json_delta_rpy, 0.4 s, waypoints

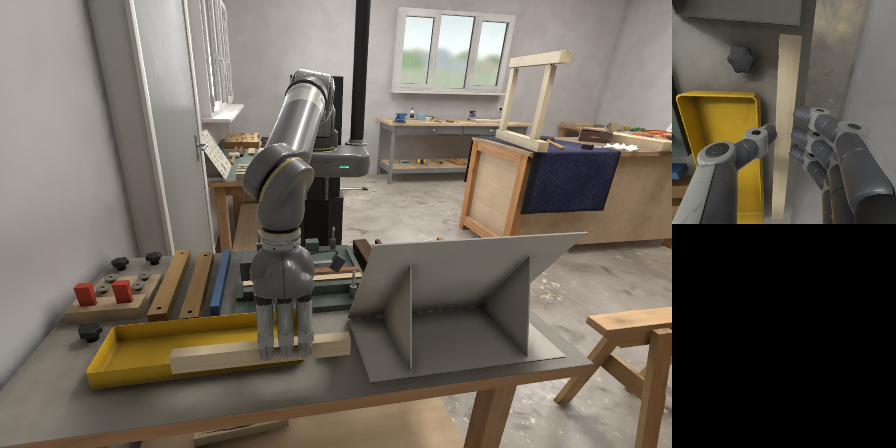R 832 -54 943, 5 1 -100, 99 13 5, 16, tips 0 -21 175, 30 19 178, 0 18 177, -30 18 178. Base. Camera 1316 -3 1353, -93 6 -37, 5 100 3

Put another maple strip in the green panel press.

{"arm": {"position": {"x": -115.9, "y": -1.0, "z": 60.0}, "rotation": {"roll": -0.2, "pitch": 0.3, "yaw": 0.2}, "grip": 0.01, "thumb": {"thumb_x": 0.0, "thumb_y": 23.9, "thumb_z": -11.0}, "index": {"index_x": 0.0, "index_y": -15.3, "index_z": -5.8}, "middle": {"middle_x": 0.0, "middle_y": -12.4, "middle_z": -4.9}, "ring": {"ring_x": 0.0, "ring_y": -13.6, "ring_z": -5.1}}, "base": {"forward": 0.1, "left": 0.0, "turn_left": 0.0}}
